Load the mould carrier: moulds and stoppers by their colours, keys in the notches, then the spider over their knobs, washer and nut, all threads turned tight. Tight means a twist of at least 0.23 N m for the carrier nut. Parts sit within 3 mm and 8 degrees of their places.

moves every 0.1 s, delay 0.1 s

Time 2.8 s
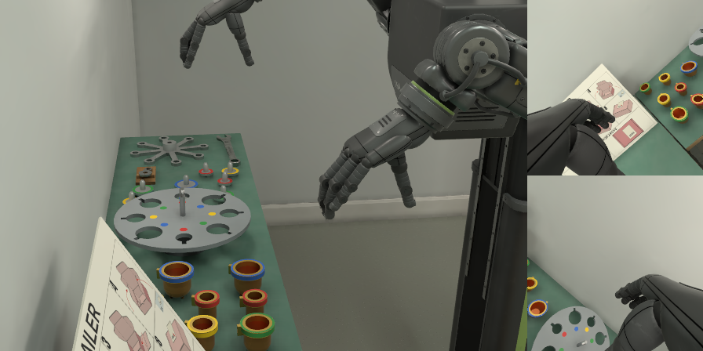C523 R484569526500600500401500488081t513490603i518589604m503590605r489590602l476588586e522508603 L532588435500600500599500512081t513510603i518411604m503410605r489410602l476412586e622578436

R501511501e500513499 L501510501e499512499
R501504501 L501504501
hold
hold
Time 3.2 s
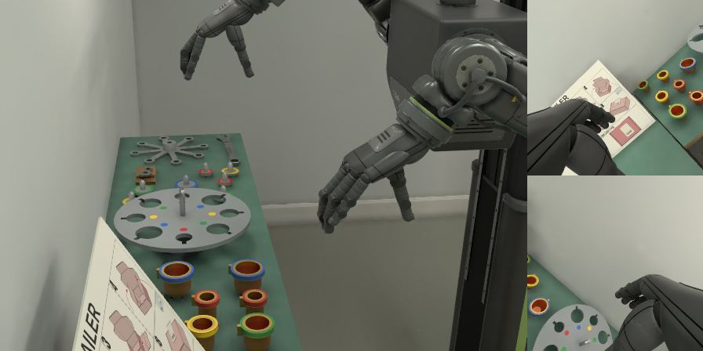C523 R484574526500600500401500488081t513490603i518589604m503590605r489590602l476588586e523513603 L532593434500600501599500512081t513510603i518411604m503410605r489410602l476412586e621583435

hold
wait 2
Lr500503501
Li501500500m501500500r500520500l501510505
Li502500500r501549484l504536503
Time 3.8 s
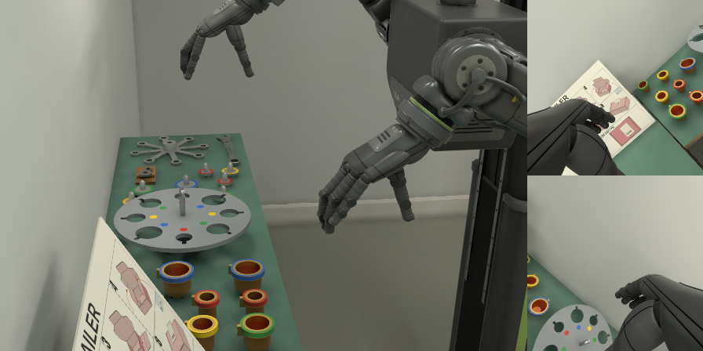C523 R484574526500600500401500488081t513490603i518589604m503590605r489590602l476588586e523513603 L532593435500600501599500512081t513510603i518411604m503410605r489410602l476412586e622583435

Lm502500500r502550462l506553484
Lr502532458l505541461
Lr501509473l502517463
Ll501502482
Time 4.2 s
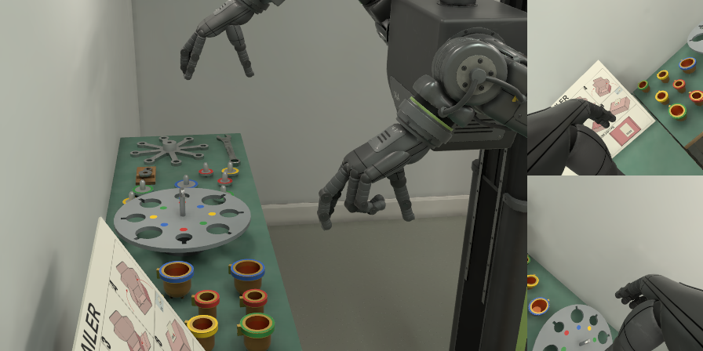C523 R484574526500600500401500488081t513490603i518589604m503590605r489590602l476588586e523513603 L532593435500600500599500512081t513510603i520411604m505410605r491467564l482468562e622583435

Lr500500497l500499494
Lr500500498
Rr500497501
Ri501500500m501500500r500480500l501490505 Lr500500498l500500499
Ri502500500r501451484l504464503
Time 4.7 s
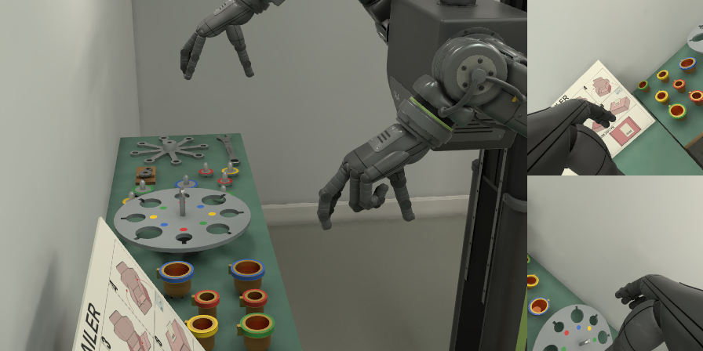C523 R484574526500600500401500488081t513490603i518589604m503590605r489588603l476588586e523513603 L532593435500600500599500512081t513511603i520411604m505410605r491467558l482467551e622583435

Rm502500500r502450462l506447484
Rr502469457l505459461 Lr500499499
Rr501491473l502483463
Rl501498482
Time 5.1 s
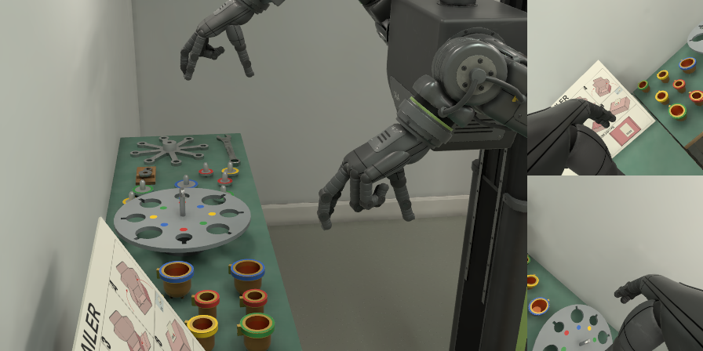C523 R484574526500600500401500488081t513490603i520589604m505590605r491534563l482532562e523513603 L532593435500600500599500512081t513511603i520411604m505410605r491467556l482467550e622583435

Rl500501494
Rr500500498
L500500502
Rr500500498l500500499 L499502502501500500500
L497504503503499501500e495505499
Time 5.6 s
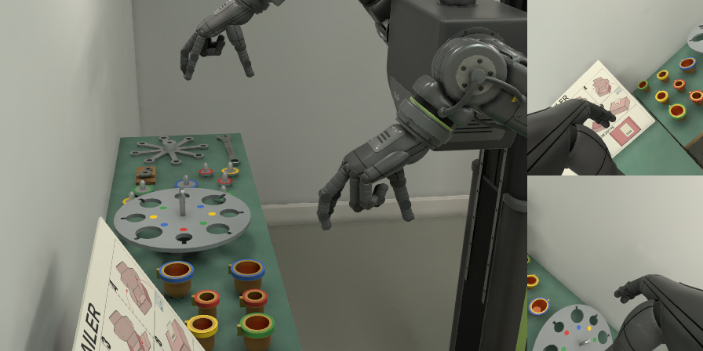C523 R484574526500600500401500488081t513489603i520589604m505590605r491533558l482533551e523513603 L532593435500600501599500512081t513511603i520411604m505410605r491466556l482467550e622583435

Rr500500499 L495506505504499501500e494509499
L492509506505498501500e493513499
Rr500501499 L490511508507498501500e491513499
L487513510508498501500e489514498
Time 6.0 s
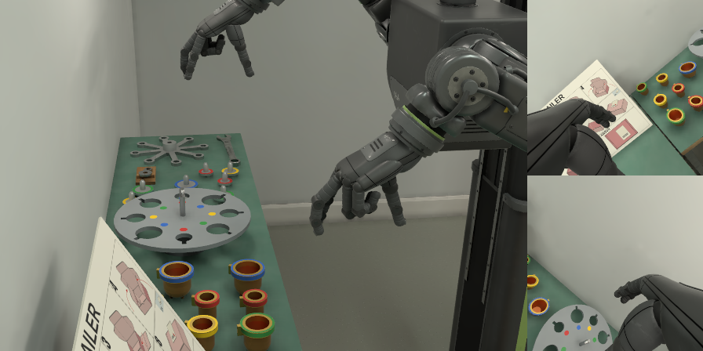C523 R484574526500600500401500488081t513489603i520589604m505590605r491533557l482533550e523513603 L529596436499600506599500514081t513511603i520411604m506410605r491466556l482467550e620585435

L485515513509498501500e486516498
L482516516510498501500e483518498
L479516519510499501500e480519498
L476516522511499501500e477519498
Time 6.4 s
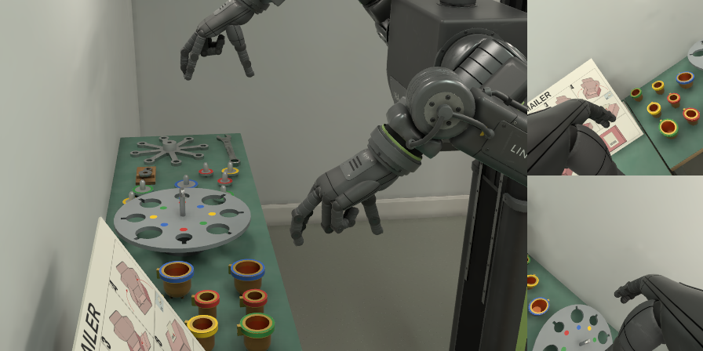C523 R484574526500600500401500488081t513489603i520589604m505590605r491534556l482533550e523513603 L523602441498598518599499516081t513511603i520411604m506410605r491466556l482467550e615591434

L473516525511499501500e474518498
L471515529511500500500e471517498
L470514532510501500500e468517499
L469513536509501499500e465514499
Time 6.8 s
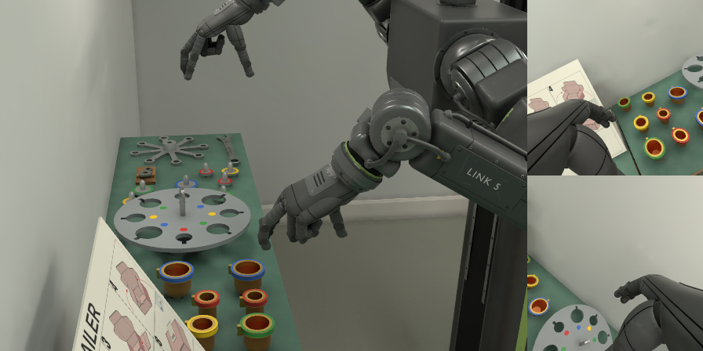C523 R484574526500600500401500488081t513489603i520589604m505590605r491534556l482533550e523513603 L513608450498595531599497516081t513511603i520411604m506410605r491466556l482467550e606597434

L469511538508501499500e462510499
L469509540506502498500e462506498
L470508540505502498500e461503499
L471507540503502498500
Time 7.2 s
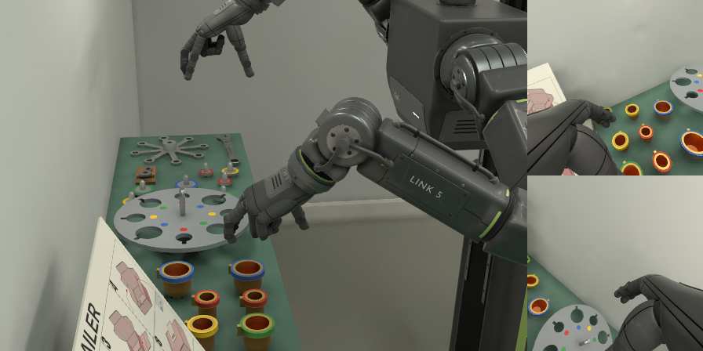C523 R484574526500600500401500488081t513489603i520589604m505590605r491534556l482533550e523513603 L502612464502592539599493514081t513511603i520411604m506410605r491466556l482467550e593601433

L473506539502501497500e461495499
L476505537500501497500e462490499
L478505534498500497500e464486499
L480505529496499498500e467482499
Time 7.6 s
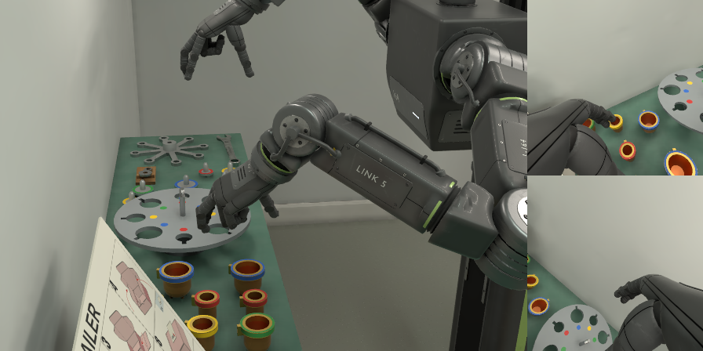C523 R484574526500600500401500488081t513489603i520589604m505590605r491534556l482533550e523513603 L492615478506591540599488512081t513511603i520411604m506410605r491466556l482467550e578599432

L483505524494498498500e471478498
L485506517493497498500e473475499
L487506510492496498500e475473500
L489506504491495498500e480472499
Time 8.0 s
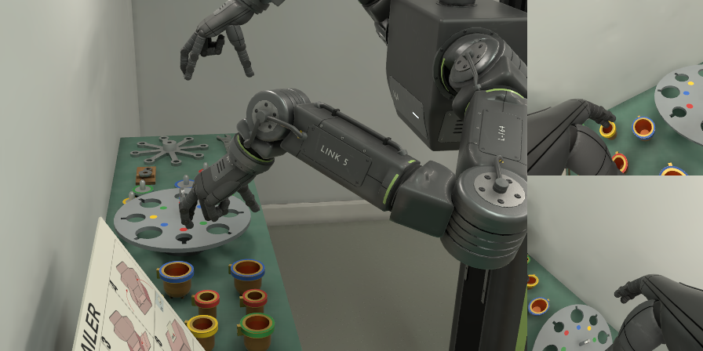C523 R484574526500600500401500488081t513489603i520589604m505590605r491534556l482533550e523513603 L486617485509594534598486515081t513511603i520411604m506410605r491466556l482467550e567592432

L490505498490493499500e485471498
L492505492490492500500e489470498
L493504487490492500500e491471499
L494503482490491500500e495472498
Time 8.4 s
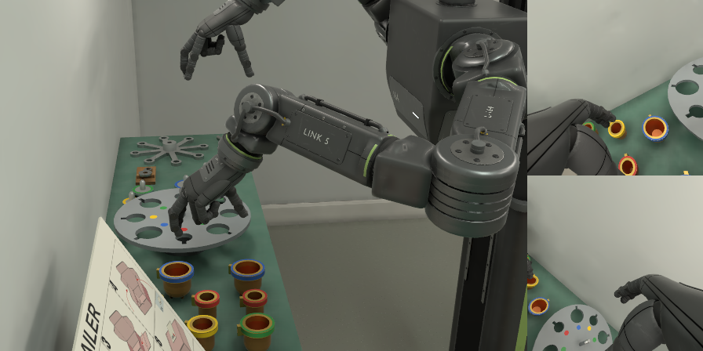C523 R484574526500600500401500488081t513489603i520589604m505590605r491534556l482533550e523513603 L482620483507597523596487525081t513511603i520411604m506410605r491466556l482467550e561581432

L496502479490491501500e495474500
L497501476491491501500e498476499
Re500500499 L498500475492491501500e501477499
L499499475492491501500e501480500
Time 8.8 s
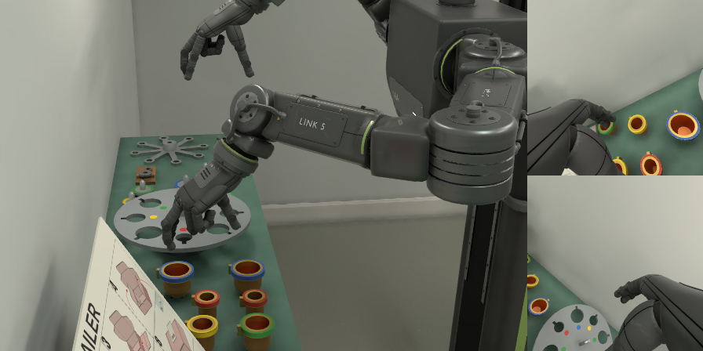C523 R484574526500600500401500488081t513489603i520589604m505590605r491534556l482533550e523513603 L480621475505599512593491537081t513511603i520411604m506410605r491466556l482467550e560572431

L500498476493491502500e501481501
L501498477494492502500e503484500
L502498479495493502500e504485500
L502497482495494501500e503487500
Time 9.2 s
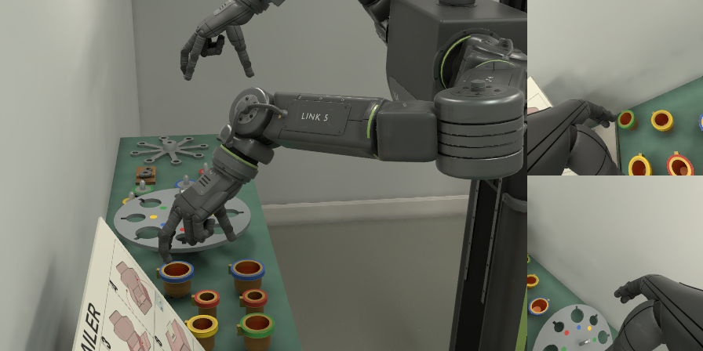C523 R484574526500600500401500488081t513489603i520589604m505590605r491534556l482533550e523513603 L479620466502600505588496547081t513511603i520411604m506410605r491466556l482467550e561565431

L502497485496495501500e501491501
L502497489497496501500e502493500
L502498493
L501499497499498500500
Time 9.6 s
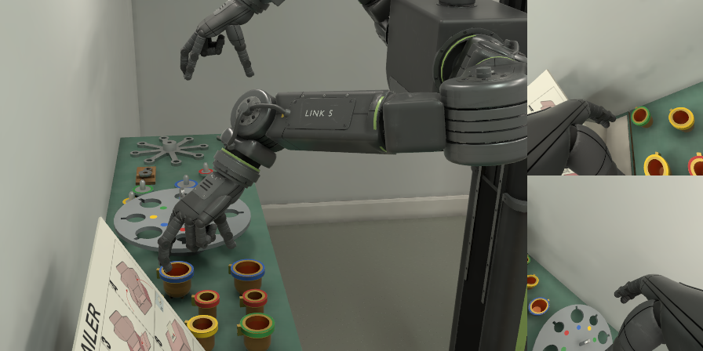C523 R484574526500600500401500488081t513489603i520589604m505590605r491534556l482533550e523513603 L480620460500600501585500552081t513511603i520411604m506410605r491466556l482467550e562561431

hold
hold
L501499501
hold
hold
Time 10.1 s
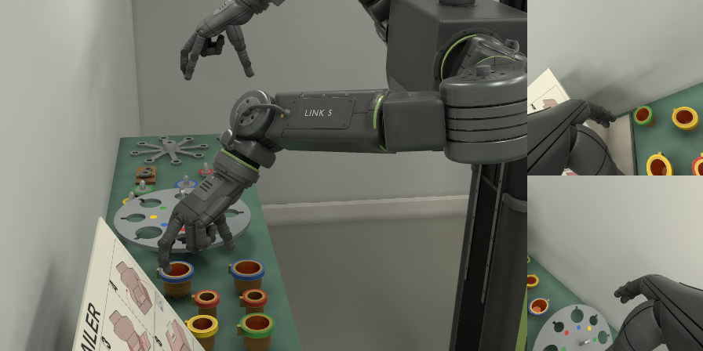C523 R484574526500600500401500488081t513489603i520589604m505590605r491534556l482533550e523513603 L480620459500600500584500554081t513511603i520411604m506410605r491466556l482467550e562560431

hold
hold
L502498502
hold
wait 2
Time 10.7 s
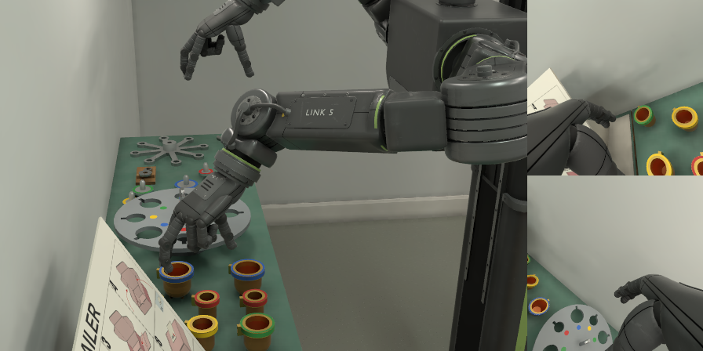C523 R484574526500600500401500488081t513489603i520589604m505590605r491534556l482533550e523513603 L480620460500600500584500554081t513511603i520411604m506410605r491466556l482467550e563560431

R501504507500498500500t500503501i500495501m500497500 L501504502t500497501i500505501m500503500
R501510515500495500500t500508501i500489501m500492500 L501511502t500492501i500511501m500508500
R501519528500491500500t500512501i500486501m500488500 L501523502t500488501i500514501m500512500
R500527540500487500500t500512500i500488500m500488500 L500532501499501501500t500488500i500511500m500512500
R500534548500484500500t500511500i500489500m500488500 L500539501t500491500i500504500m500506500
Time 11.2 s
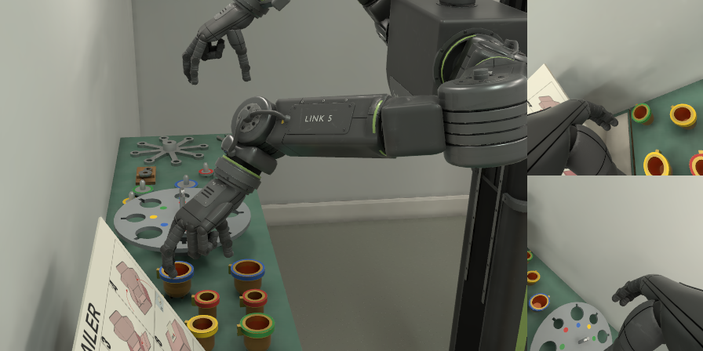C523 R484576529500600500401500484075t513495605i520580606m505584605r491534556l482533550e522514608 L480622460500600500584500554075t513505605i520420606m505416605r491466556l482467550e562562431

R500537551500482500500t500512500i500489500m500488500e493520556 L501540501i500503500m500505500e489510503
R501538552500481500500t500514500i500489500m500488500e496523557 L502532501500500500500t500495500m500502500
R502538553500481500500t500512500m500488500e499527558 L502521501t500491500i500504500m500504500r500500498l500500499
R502538553500481500500t500509500i500494500m500495500e501534558 L501510501t500499500i501500500m500501500r500500499l501500500
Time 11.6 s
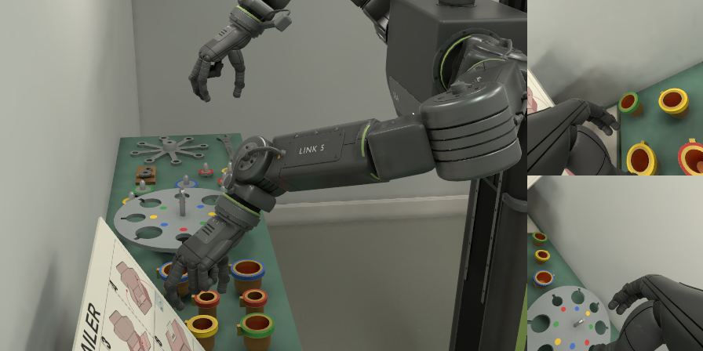C523 R483588546500600500406500465045t513510605i520566606m505568605r491534556l482533550e519520628 L480636460500600500585500553055t513494605i520427606m505426605r491466556l482467550e559565432

R502538553500481499500t500503500m500495500e503546562 Lt500502500i500499500m500501500
R501539552500482499500t500499500m500499500e506559563 Lr500500501
R501539553500482500500t500505499i500496499m500495499r500500499l500500499e514564562
R500539553500482500500t500502500i500499500m500499500l501500500e523562557 L501499501
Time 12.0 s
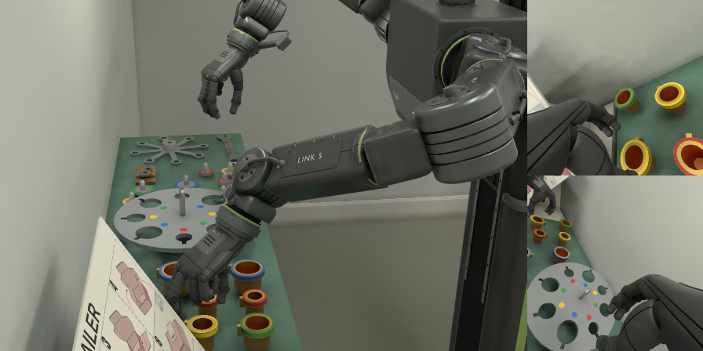C523 R484604567500600499419500441027t513519605i520558606m505559605r491534556l482533550e521536651 L480640460500600500585500553052t513492605i520428606m505428605r492466555l483467550e558566432

R500538553501481500500t500505499i500498499m500497499e530553549
R500538553501481500500t500499500i500501500m500501500e534548541
R501538552501481501500
R501539552500481501500
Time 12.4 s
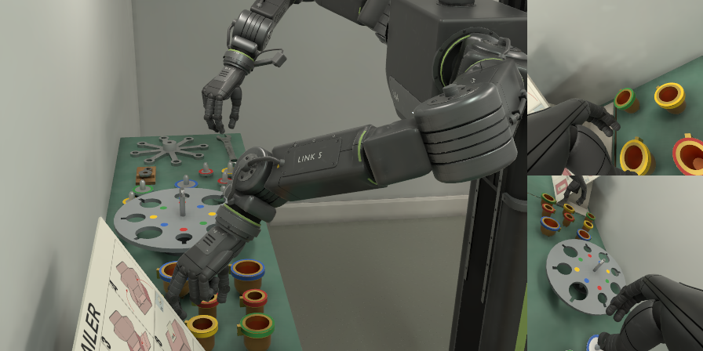C523 R484618586500600500435500424021t513523604i520556605m505557605r492534555l483533550e530556669 L480640460500600500585500553053t513493605i520428606m505428605r492466556l483467550e558566432

R500539552500481501500i500501500e529526519
R500538552501481500500e524523515
R500538552501481500500e518518509
R500536550501482500500
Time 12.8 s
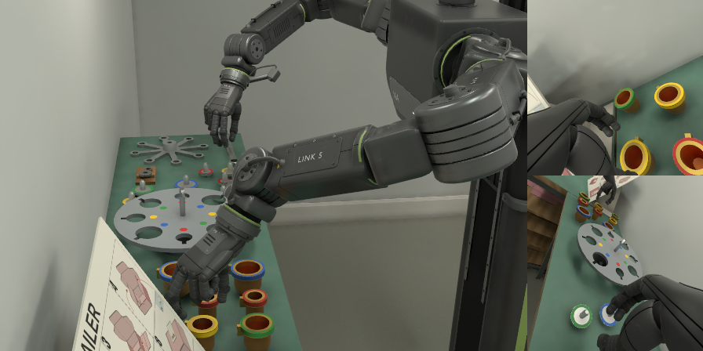C523 R483633604500600499454499411024t513521604i520557605m505558605r492534555l483533550e542567677 L480640460500600500585500553053t513493605i520428606m505428605r492466556l483467550e558566432

R500534546500483501500
R501526536500486501500
R501518525500490501500
R501509513
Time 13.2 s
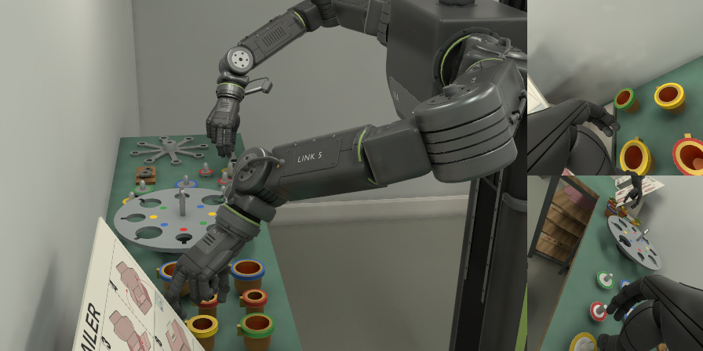C523 R483645621500600499473499404024t513521604i520558605m505558605r492534555l483533550e545571679 L480640460500600500585500553053t513493605i520428606m505428605r492466556l483467550e558566432

hold
R501500501501499500500
hold
hold
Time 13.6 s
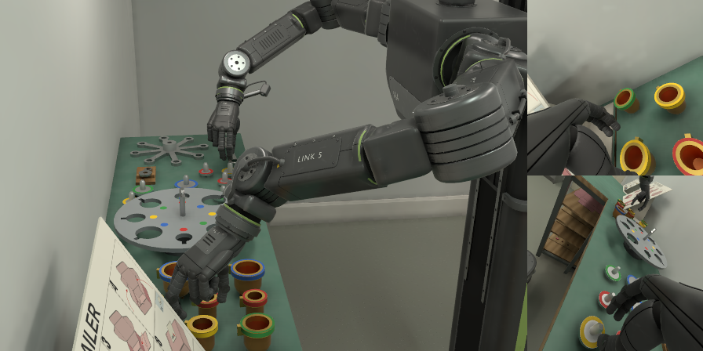C523 R483648625500600499477499403024t513521604i520558605m505558605r492534555l483533550e545572679 L480640460500600500585500553053t513493605i520428606m505428605r492466556l483467550e558566432

hold
hold
R501499499 L501500499
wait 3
R501499500 L501506499
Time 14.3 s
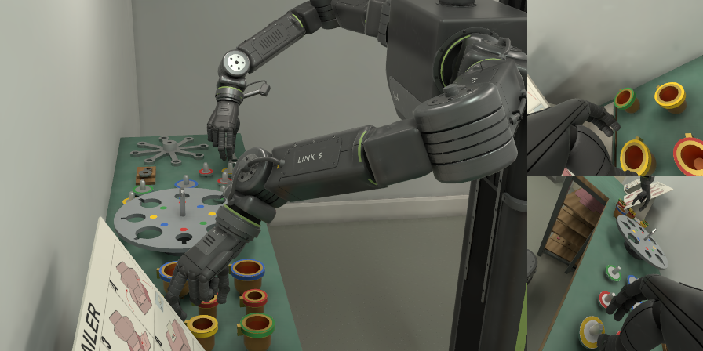C523 R483647625500600500478500402024t513521604i520558605m505558605r492534555l483533550e545572679 L480640460500600500585500553053t513493605i520428606m505428605r492466556l483467550e558566432

L501513499
L501517499
L501518499t500497500i500502500m500503500e497513500
L501515500t500498500i500501500m500501500e498512500
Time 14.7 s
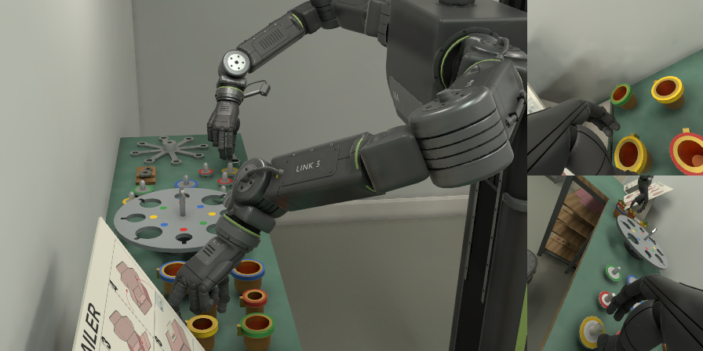C523 R483647625500600500478500402024t513521604i520558605m505558605r492534555l483533550e545572679 L480645459500600500585500553052t513493605i520428606m505428605r492466556l483467550e557567433

L502512500t500493500i500503500m500503500r500500499l500500499
L501506500t500496500i500504500m500504500r500500499l499500500
Lt500496500i500504500m500505500r501500500
Lt500502500i500505500m500505500r500500501
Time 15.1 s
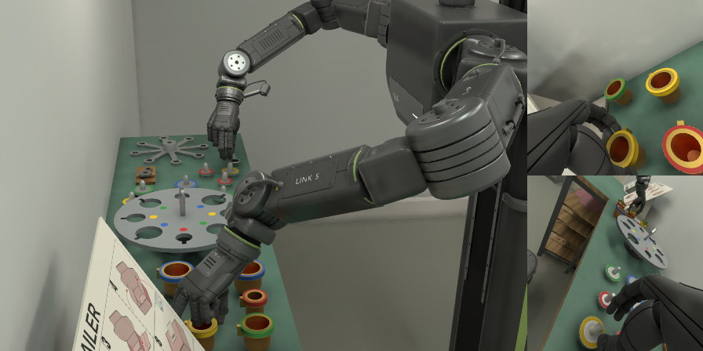C523 R483647625500600500478500402024t513521604i520558605m505558605r492534555l483533550e546572679 L480649460500600500585500553044t513488605i520432606m505432605r492466555l482467550e556571433

Li500505500m500505500l501500500
Li500505500m500505500
Li500506500m500505500
Li500506500m500500499
